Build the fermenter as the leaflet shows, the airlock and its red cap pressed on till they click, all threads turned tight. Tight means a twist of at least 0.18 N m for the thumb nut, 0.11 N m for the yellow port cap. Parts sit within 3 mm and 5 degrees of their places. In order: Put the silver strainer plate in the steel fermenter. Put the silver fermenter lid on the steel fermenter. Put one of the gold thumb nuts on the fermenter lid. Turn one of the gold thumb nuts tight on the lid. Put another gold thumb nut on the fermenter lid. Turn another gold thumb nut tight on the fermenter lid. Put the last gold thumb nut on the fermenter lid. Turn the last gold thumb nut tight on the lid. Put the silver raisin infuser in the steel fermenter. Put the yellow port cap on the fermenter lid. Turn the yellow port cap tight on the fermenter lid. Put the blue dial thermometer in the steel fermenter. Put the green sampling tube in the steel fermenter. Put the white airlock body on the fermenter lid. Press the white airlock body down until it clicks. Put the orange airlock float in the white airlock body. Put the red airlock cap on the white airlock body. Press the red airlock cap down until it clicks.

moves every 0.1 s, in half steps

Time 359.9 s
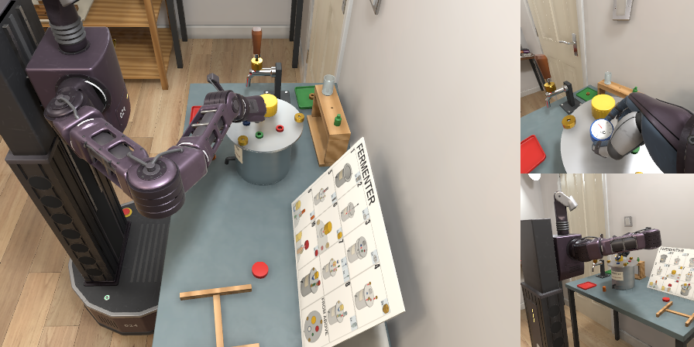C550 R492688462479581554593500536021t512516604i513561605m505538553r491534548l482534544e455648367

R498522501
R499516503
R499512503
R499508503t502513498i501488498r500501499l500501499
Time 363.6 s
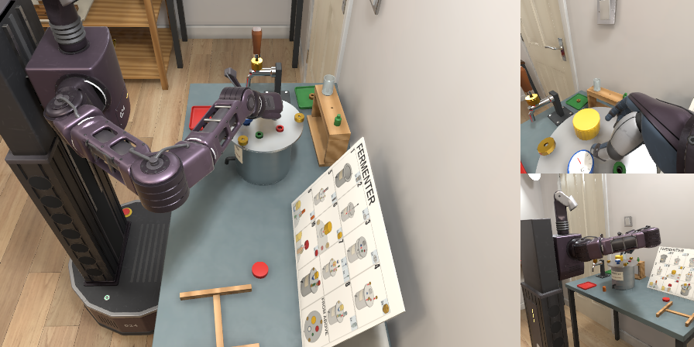C550 R505683461483579558596501527026t512512605i512566606m505536562r492534556l482533550e457646370

R607510515507526501500t500504500i500495500e537506544
R612510515509528500500t500502500
R611508513508528498500t501507499i501492499m500500499r500500499l500500499
R609508514508528498500t500502500i500499500m500501500r500500499l500500501
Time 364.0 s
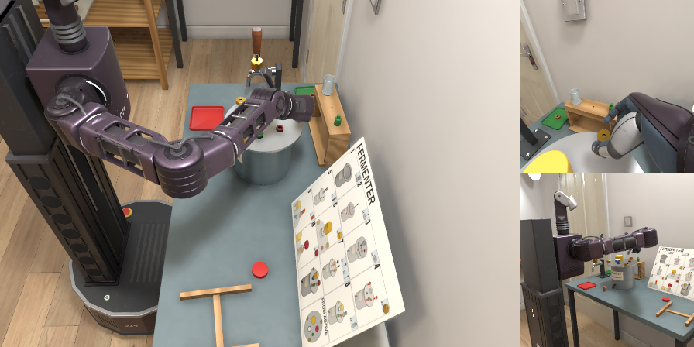C550 R527685464493576565600501510020t513516605i513561605m505536562r492534556l482533550e465649380

R605508514508526498500i500501500r500500499l500500501
R596512514506524499500m500500501r500500501l500500501
R585516514505522497500t500499500r500500501
R568522516505520497500
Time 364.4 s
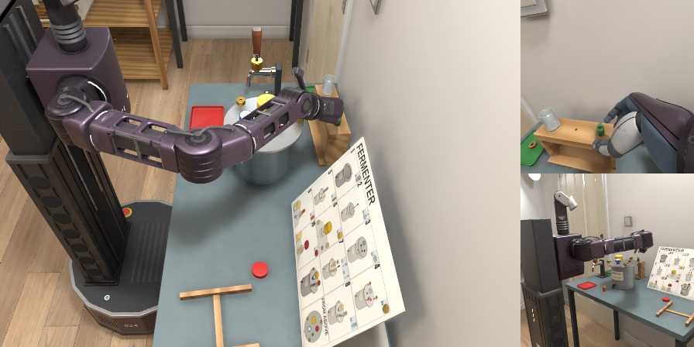C550 R546687467504573568600501494019t513518605i513562605m505537562r492534556l482533551e472652392

R553528517505516497500
R532530516504512498500
R515528513502510499500
R504518507
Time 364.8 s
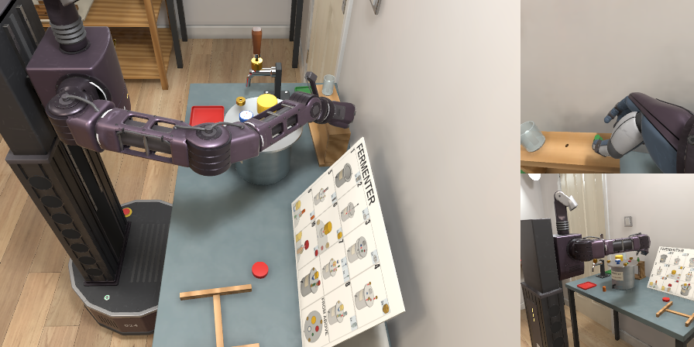C550 R554693469510571570599500485019t513517605i513562605m505536563r492534556l482533551e475657399

hold
hold
hold
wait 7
R499516507
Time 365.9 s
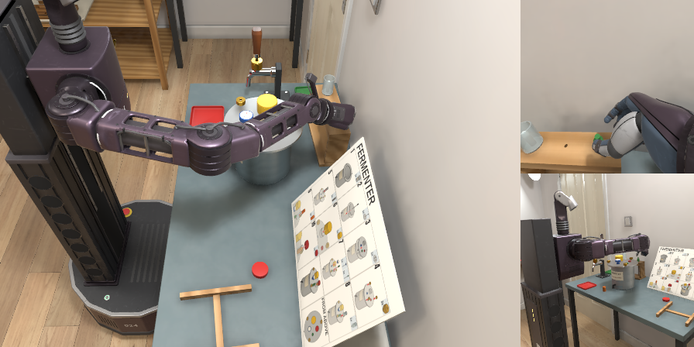C550 R554694470511571570599500484019t513517605i513562605m505536563r492534556l482533551e475657399

R499534512
R499544516
R501538515
R500530513e503512516
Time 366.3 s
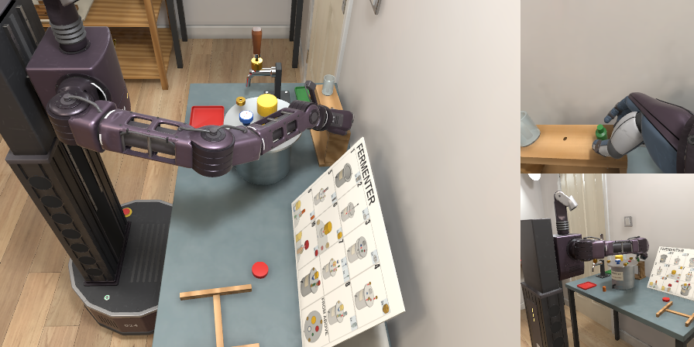C550 R555702472511571570599500484019t513517605i513562605m505536563r492534556l482533551e475661402

R500524509
hold
hold
hold
Rt500506500i500494500
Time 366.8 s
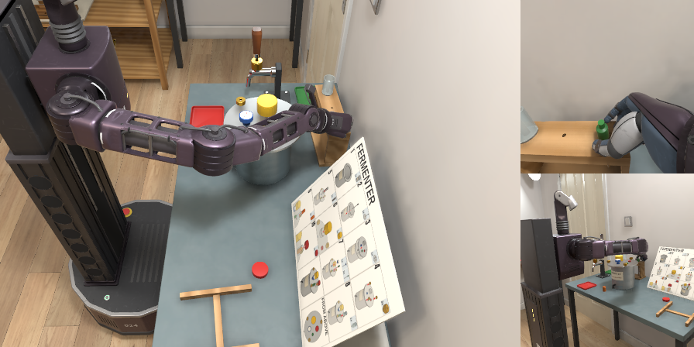C550 R555705473511571570599500484019t513517605i513562605m505536563r492534556l482533551e476662404

hold
hold
Rt500505500i500494500
Rt500504500i500494500
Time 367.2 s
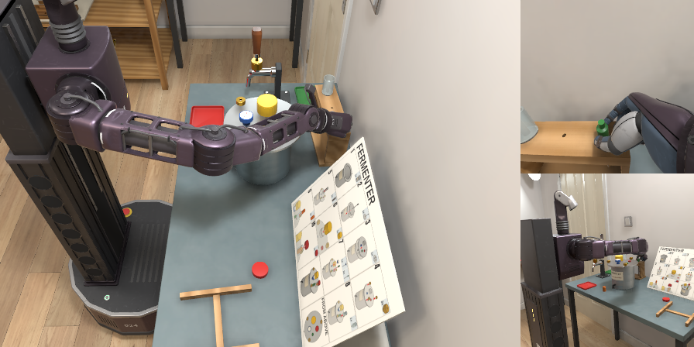C550 R555705473511571570599500484009t513524605i513555606m505536562r492534556l482533551e476662404

Rt500504500i500494500
Rt500501499i500497499
Rt500506498i501494498m500500499r500500499l500500499
Rt501510497i502490497m500500497r500500497l501500498
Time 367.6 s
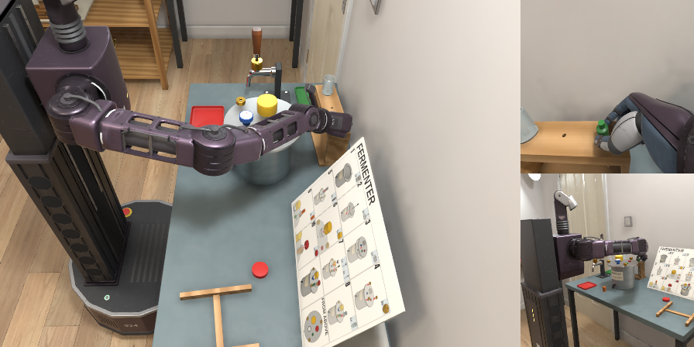C550 R555705473511571570599500484007t513524604i513552605m505536562r492534555l482533550e476662404

Rt501513496i502488496
Rm500500497l501500498
Rm500500497r500500498l501500498
Rt501512497r500500498
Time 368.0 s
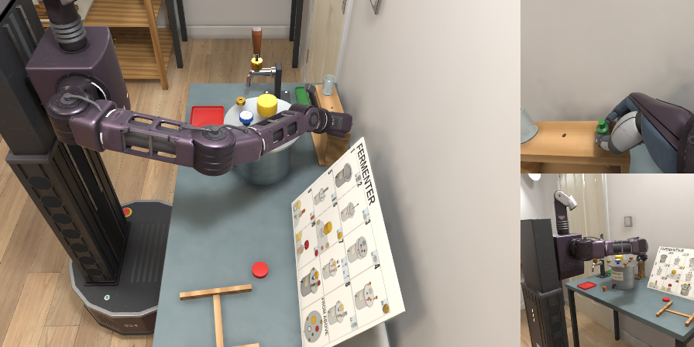C550 R555705473511571570599500484006t513525604i513552605m505537558r492534552l483533548e476662404

Rm500500497r500500498l500500498
hold
Rm500500497r500500498l500500498
R496488502
R496466502
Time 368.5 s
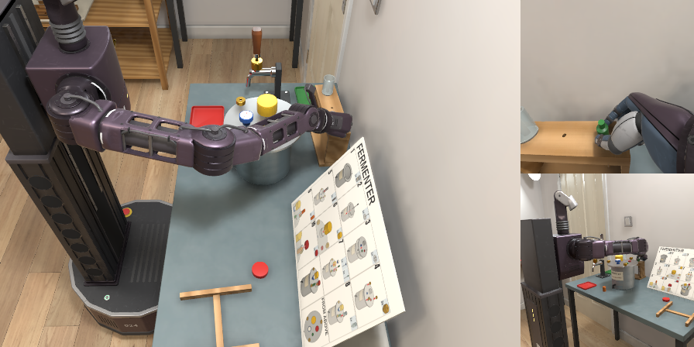C550 R555704473511571570599500484006t513525604i513552605m505537555r492533550l482533545e476662403

R499438503m500501498r500501498l500501498
R499412503
R498398501
R498388501
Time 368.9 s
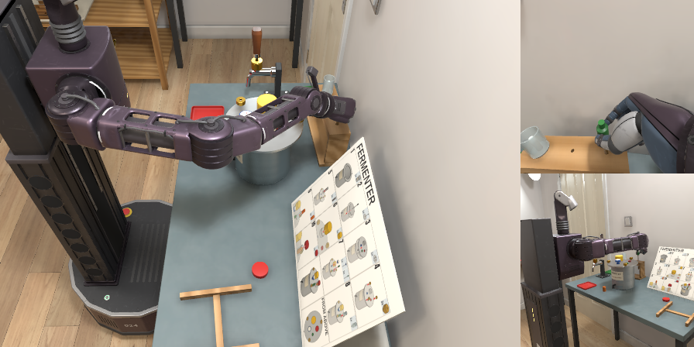C550 R555689473511571570599500484007t513525604i513552605m505538553r492534548l482534544e475654402

R496382500r499501499l500501499
R491382500499496498500
R474390493499494498500
R448406481500492500500
